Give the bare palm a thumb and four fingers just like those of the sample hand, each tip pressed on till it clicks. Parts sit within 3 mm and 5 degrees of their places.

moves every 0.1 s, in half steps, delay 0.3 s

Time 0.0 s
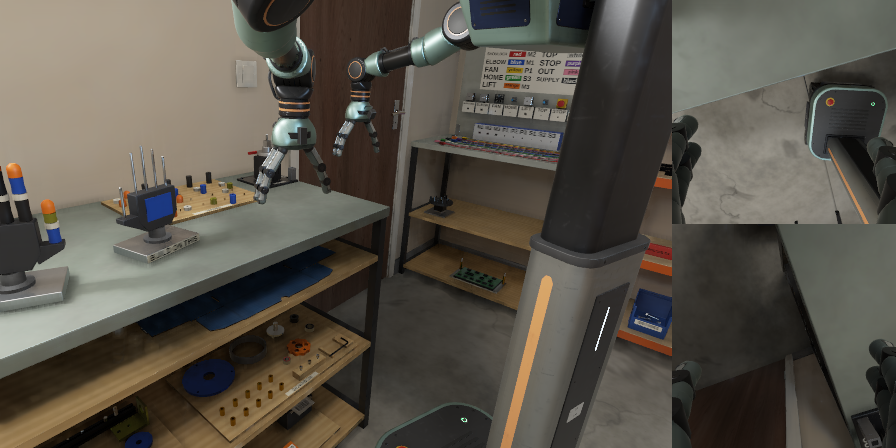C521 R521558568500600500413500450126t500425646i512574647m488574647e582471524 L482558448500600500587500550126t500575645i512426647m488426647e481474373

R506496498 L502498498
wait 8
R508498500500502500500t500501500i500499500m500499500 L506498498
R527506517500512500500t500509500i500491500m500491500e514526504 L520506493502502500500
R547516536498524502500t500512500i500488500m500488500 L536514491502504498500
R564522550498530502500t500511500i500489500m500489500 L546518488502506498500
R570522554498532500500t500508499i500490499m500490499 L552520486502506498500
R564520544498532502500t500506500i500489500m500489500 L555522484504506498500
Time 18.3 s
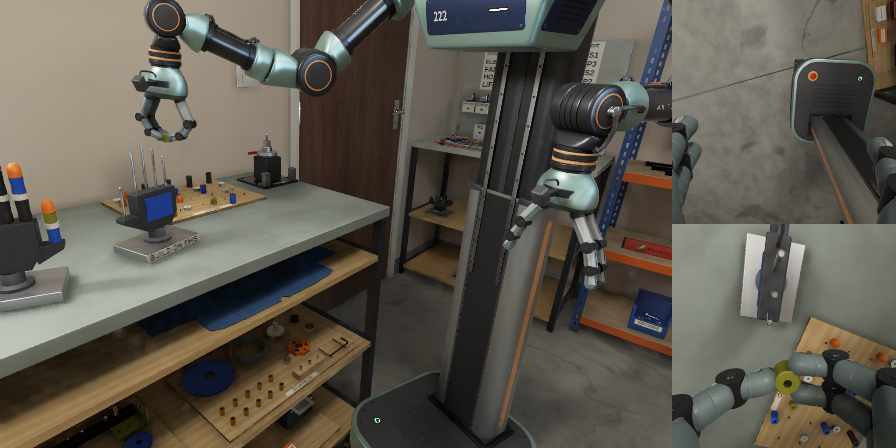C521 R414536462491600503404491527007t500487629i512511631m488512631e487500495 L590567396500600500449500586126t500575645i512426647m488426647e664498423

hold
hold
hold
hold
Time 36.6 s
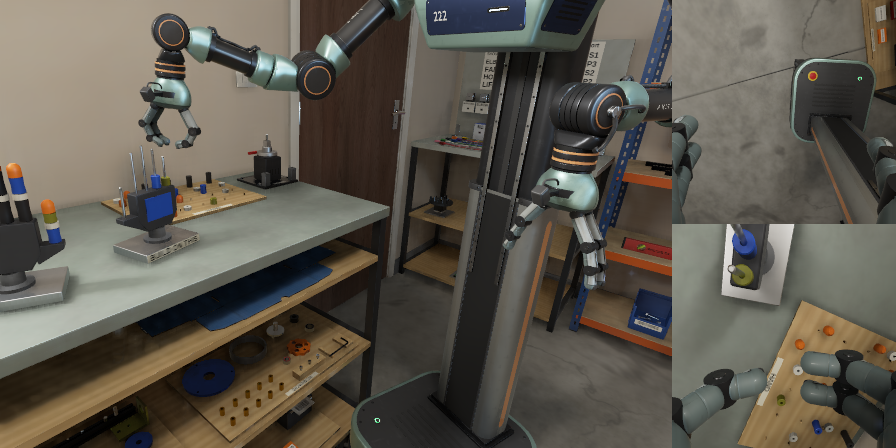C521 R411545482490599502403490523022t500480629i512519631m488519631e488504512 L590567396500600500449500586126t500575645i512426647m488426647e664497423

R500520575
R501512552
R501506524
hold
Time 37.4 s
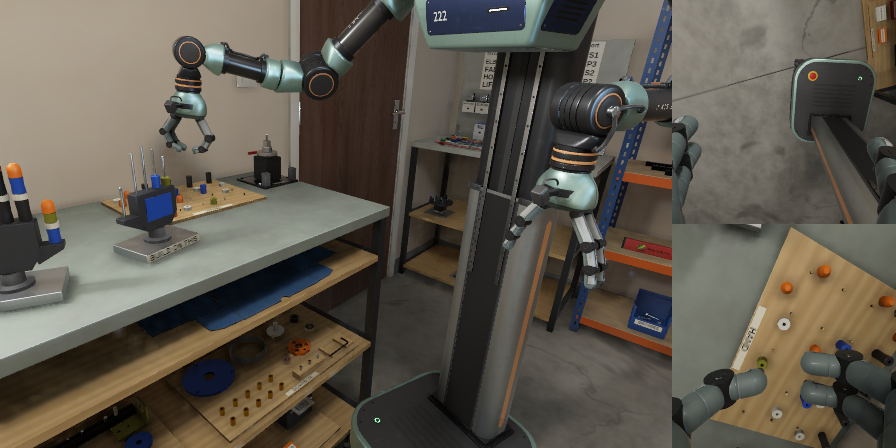C521 R411552503490599502402490520022t500480629i512519631m488519631e491504530 L590567396500600500449500586126t500575645i512426647m488426647e664498423

R502498500
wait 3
B504501503
B516503509
B531506517
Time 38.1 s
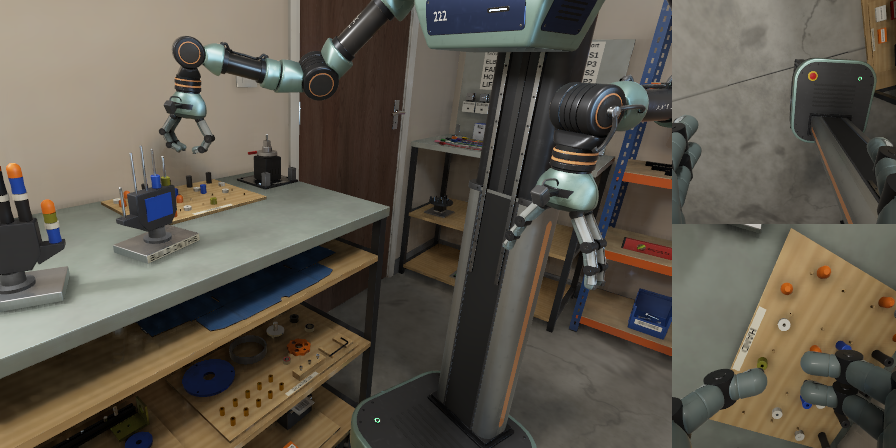C521 R411552503490599502402490520022t500480629i512519631m488519631e490504529 L590567396500600500449500586126t500575645i512426647m488426647e664498423

B541507522
R490506487 B540507522
B529505516
B514503508
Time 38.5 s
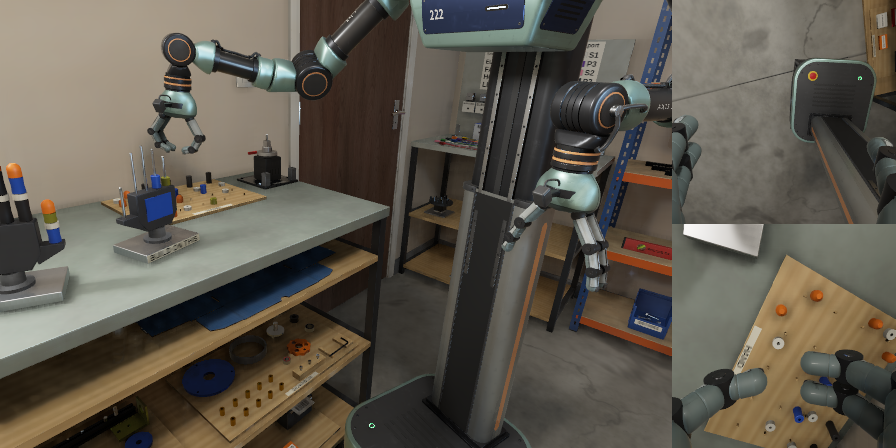C521 R402551489490599501402490516022t500480629i512519631m488519631e480504518 L586567390500600499445501584126t500575645i512426647m488426647e657498419

B513501508
B525501515
B538502522
B542502522
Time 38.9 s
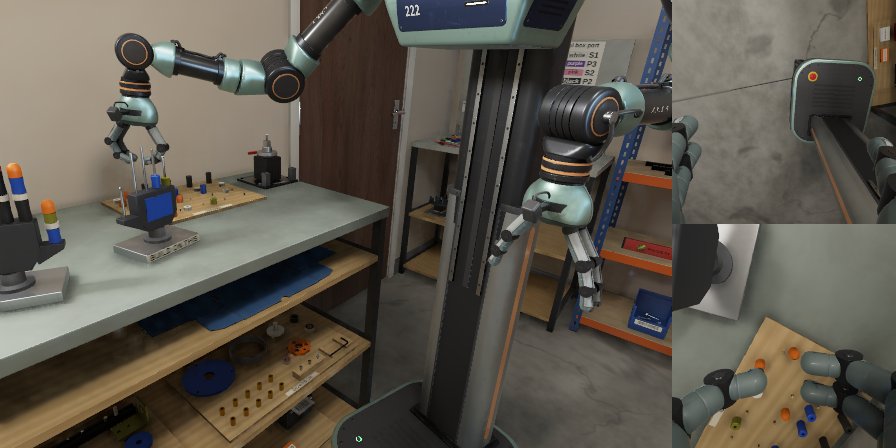C521 R394552475490600501401490512022t500480629i512519631m488519631e472504509 L580567382501600500442500582126t500575645i512426647m488426647e653497415

B534502518
B518501509
hold
hold
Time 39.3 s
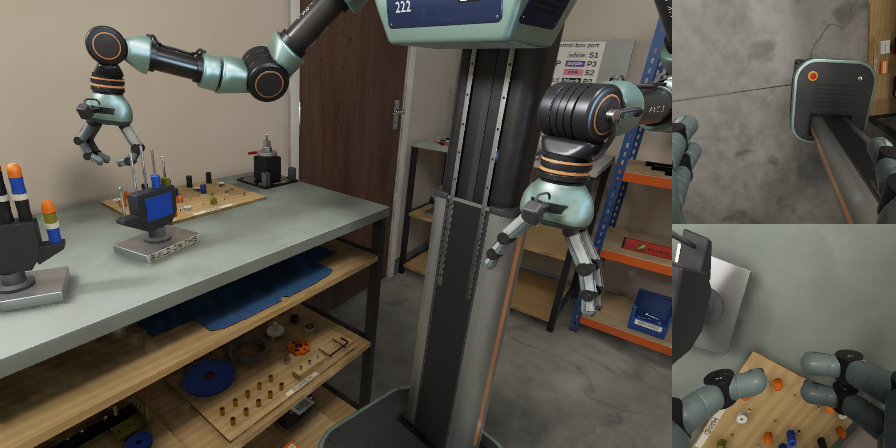C521 R382552457490600500401490507022t500480629i512519631m488519631e459504495 L574567374500600500438501579126t500575645i512426647m488426647e644498412

hold
hold
hold
hold
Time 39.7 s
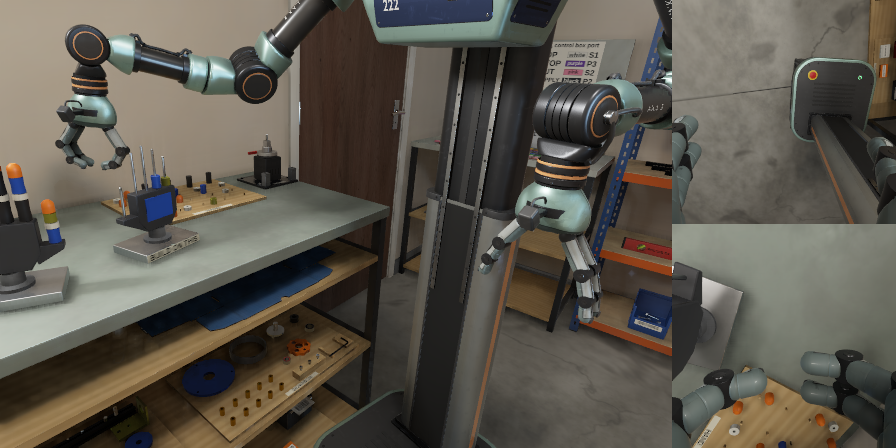C521 R382551456489599500401489506022t500480629i512519631m488519631e456504492 L575567375500600499437501578126t500575645i512426647m488426647e643496410

hold
hold
hold
hold
